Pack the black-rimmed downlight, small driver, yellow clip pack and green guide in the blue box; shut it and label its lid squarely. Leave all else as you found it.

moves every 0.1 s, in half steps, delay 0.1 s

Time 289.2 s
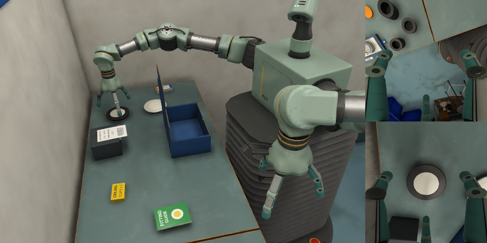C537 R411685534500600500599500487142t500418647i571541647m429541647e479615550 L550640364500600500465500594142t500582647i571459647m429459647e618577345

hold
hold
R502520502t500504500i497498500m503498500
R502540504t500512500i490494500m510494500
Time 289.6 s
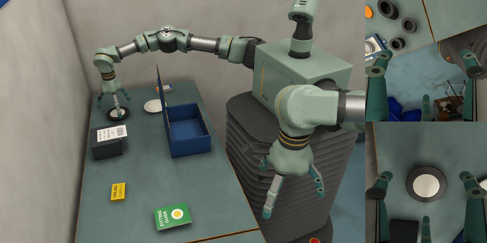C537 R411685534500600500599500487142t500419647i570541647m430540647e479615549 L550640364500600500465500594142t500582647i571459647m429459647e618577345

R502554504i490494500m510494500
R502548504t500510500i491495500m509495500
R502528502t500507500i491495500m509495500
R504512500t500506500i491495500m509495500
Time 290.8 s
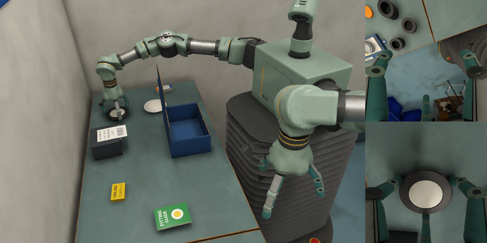C537 R411695534500600500599500487100t500438647i548527647m450528647e478620549 L550640364500600500465500594142t500582647i571459647m429459647e618577345

Rt500514500i482490498m518491499
Rt500518498i487492498m513493498
Ri488492498m511493498
Rt500512499i491493499m508494499
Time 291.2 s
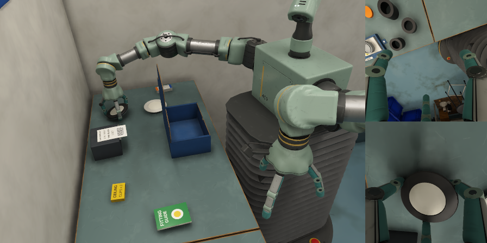C537 R411695534500600500599500487086t500444647i541524646m458526646e478620549 L550640364500600500465500594142t500582647i571459647m429459647e618577345

Rt500508500i496493500m503495500
Rt500505500i499494500m501496500
Rt500504500i501496500m499497500
Rt500503500i501499500m499498500
Rt500502500i501501500m499500500
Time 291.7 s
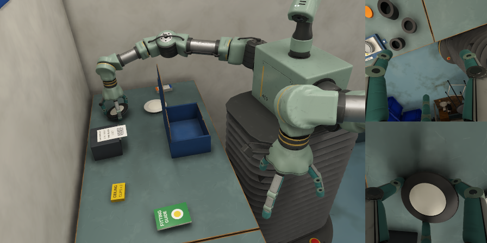C537 R411695534500600500599500487089t500443647i544523646m455525646e478620549 L550640364500600500465500594142t500582647i571459647m429459647e618577345

Rt500501500i501502500
hold
Rt500503500i499500500
Rt500505500i497498500
Ri496497500m502498500
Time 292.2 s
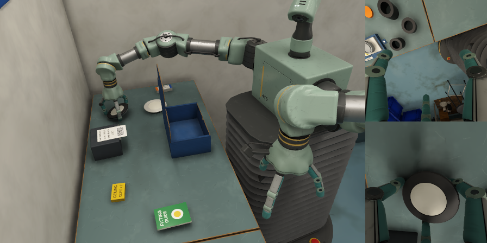C537 R411695534500600500599500487090t500444647i544525646m454526646e478620549 L550640364500600500465500594142t500582647i571459647m429459647e618577345

Rt500506500i495495500m504497500
R504492500t500503500i497497500m503498500
R506474501t500502500i498498500
R508450503500502500500i498500500m502499500
R521416506500506500500t500502500i499500500
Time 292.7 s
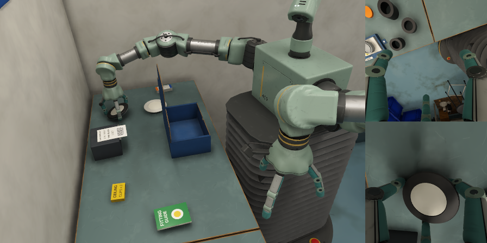C537 R411694534500600500599500487089t500444647i544524646m455525646e479620550 L550640364500600500465500594142t500582647i571459647m429459647e618577345

R535392508500510500500m502500500
R556380514500516500500t500501500
R572380519500520500500e548432576
R587388523500524500500
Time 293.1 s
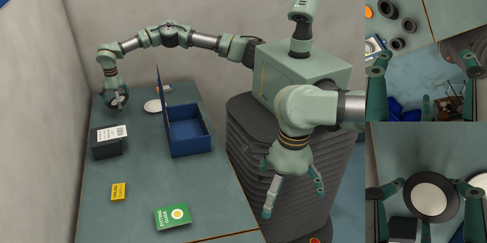C537 R417677536500600500598500481090t500444647i544524646m455526646e485606560 L550640364500600500465500594142t500582647i571459647m429459647e618577345

R597396526500524500500
R603402528500524498500t500502500
R610408529500524498500e567474582
R611410527500524498500e566484576
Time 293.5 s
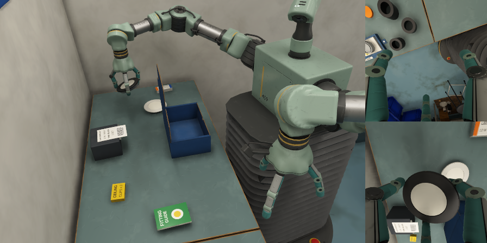C537 R430662539499600500595501469090t500444647i544524646m455526646e493600572 L550640364500600500465500594142t500582647i571459647m429459647e618577345

R613412525500522498500
R615414520500522498500
R618420516500520498500
R625432503500520498500
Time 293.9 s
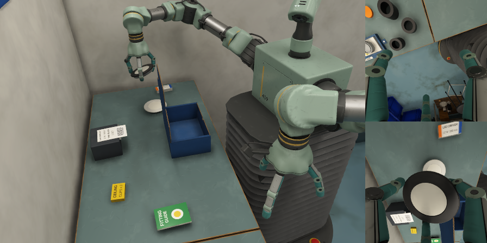C537 R450646544499600500590500456090t500444647i544524646m455526646e508597587 L550640364500600500465500594142t500582647i571459647m429459647e618577345

R628448489500520498500
R625476465502522498500
R617506442502522498500
R599536422502522498500
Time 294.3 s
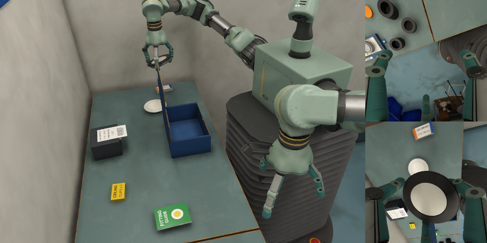C537 R471638542499600500584501445090t500444647i544524646m455526646e515599593 L550640364500600500465500594142t500582647i571459647m429459647e618577345

R581558407500520498500
R562572399498518498500e456502466
R547580393498518498500
R535584390498518498500
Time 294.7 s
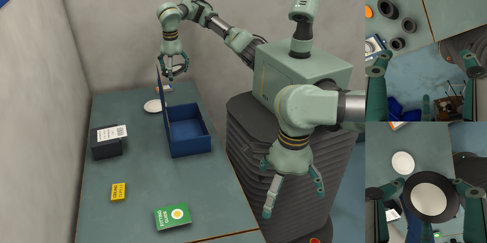C537 R483646529499600501578501437090t500444647i544524646m455526646e511601591 L550640364500600500465500594142t500582647i571459647m429459647e618576345

R523584387498518498500
R513582388498518498500
R503574391498518498500
R497560408498516498500
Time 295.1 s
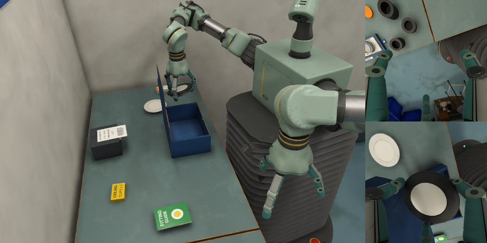C537 R487662509500600501570501428090t500444647i544524646m455526646e496600576 L550640364500600500465500594142t500582647i571459647m429459647e618576345

R495542430498512498500
R498522460
R500508482
hold
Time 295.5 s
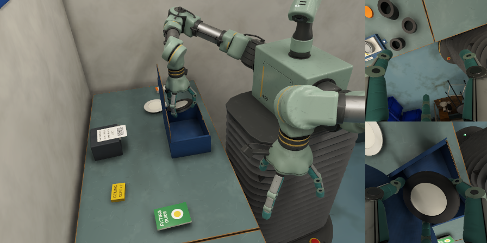C537 R486669498501600501565500424090t500444647i544524646m455526646e490602567 L550640364500600500465500594142t500582647i571459647m429459647e618577345

hold
R500498502498500500500
hold
hold
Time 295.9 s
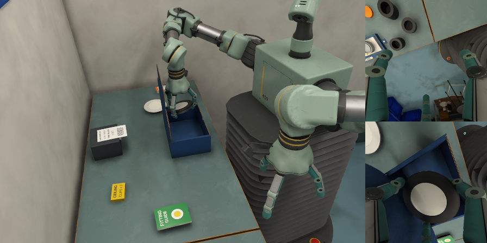C537 R486669498501600500565500424090t500444647i544524646m455526646e490602567 L550640364500600500465500594142t500582647i571459647m429459647e618577345

hold
hold
hold
R500498502
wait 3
R502518502e495506494
R502540502e491518493
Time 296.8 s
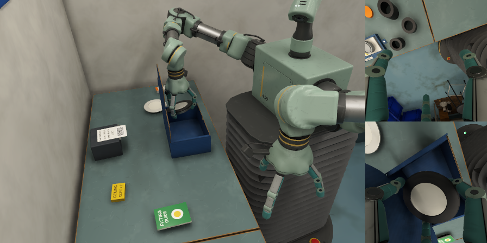C537 R486669498501600500565500424090t500444647i544524646m455526646e490603568 L550640364500600500465500594142t500582647i571459647m429459647e618577345

R504570502e487530491
R502588500e483546490
R502594502
R502586500
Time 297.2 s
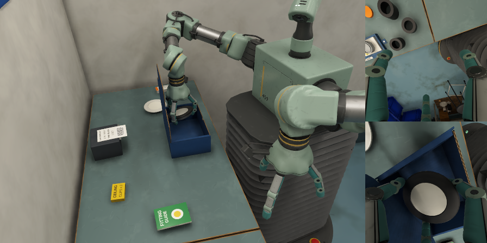C537 R486681498501600500565500424090t500444647i544524646m455526646e487609566 L550640364500600500465500594142t500582647i571459647m429459647e618577345

R502568502
R502550502
R500528502
hold
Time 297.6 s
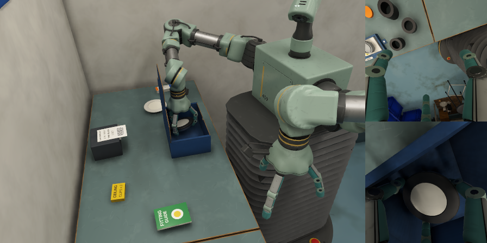C537 R486693498501600500565500424090t500444647i544524646m455526646e486615565 L550640364500600500465500594142t500582647i571459647m429459647e618577345

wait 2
R502498500t500501500m501499500
Ri499500500m501500500
Rt500499500i501500500m499500500
Rt500498500i502501500m498501500
Rt500496500i503502500m497502500
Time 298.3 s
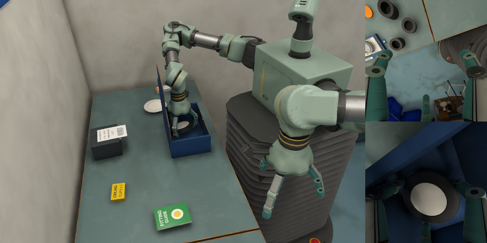C537 R486694498501600500565500424091t500443647i545525646m454526646e486615565 L550640364500600500465500594142t500582647i571459647m429459647e618577345

Rt500495500i504502500m496503500
Rt500489500i514509500m487508500
Rt500490500i516510500m485509500
Rt500495500i516510499m486508499
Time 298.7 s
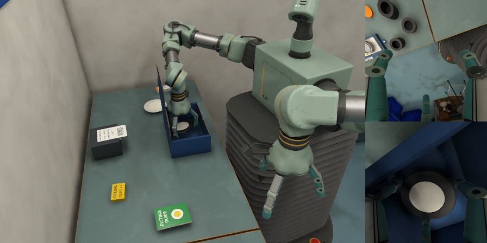C537 R486694498500600500565500424110t500435647i553530647m446531647e486615565 L550640364500600500465500594142t500582647i571459647m429459647e618577345

Ri505504500m496503500
Ri498500500m502499500
Ri496498501
R502494502i496498500
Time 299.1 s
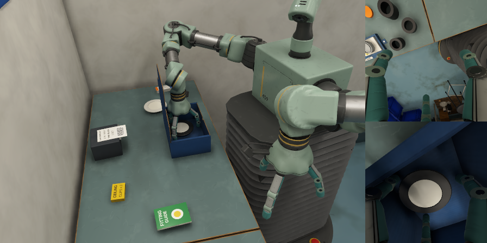C537 R486694498501600500565500424124t500432647i561536646m439535646e486615565 L550640364500600500465500594142t500582647i571459647m429459647e618577345

R502472502
R502442502i499499500
R500404502
R502382502e519432506
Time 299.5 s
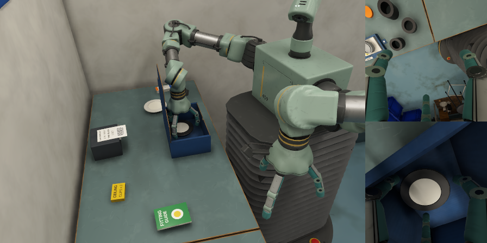C537 R486689498500600500565500424121t500432647i559534646m440534646e487612566 L550640364500600500465500594142t500582647i571459647m429459647e618577345

R502384502
R502406500
R502442500
hold
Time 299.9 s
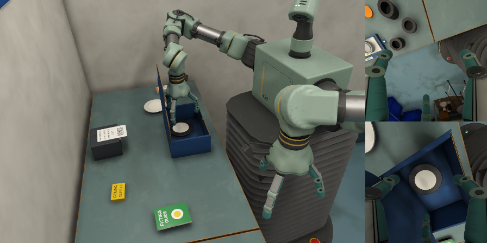C537 R486671498500600500565500424121t500432647i559534647m440534646e490602567 L550640364500600500465500594142t500582647i571459647m429459647e618576345

R502490502
hold
hold
B500501496
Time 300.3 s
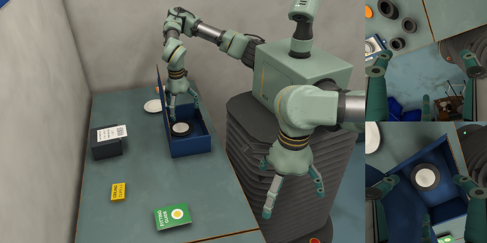C537 R486669498501600500565500424121t500432647i559534647m440534646e490602567 L550640364500600500465500594142t500582647i571459647m429459647e618576345

B500503485
B499506468
B499508451
B499511437
